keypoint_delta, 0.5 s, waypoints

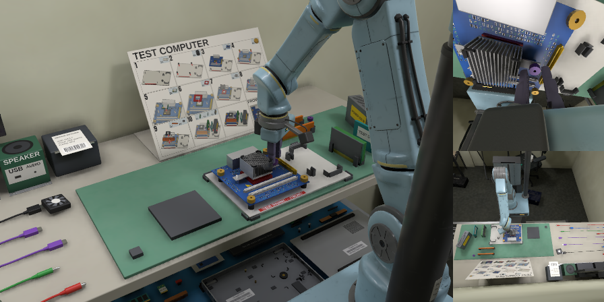R 99 552 917, 0 100 0, 52 0 85, 20. Base. Camera 625, -1 50 86, 100 2 0

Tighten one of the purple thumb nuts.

R511503499541500501458500501
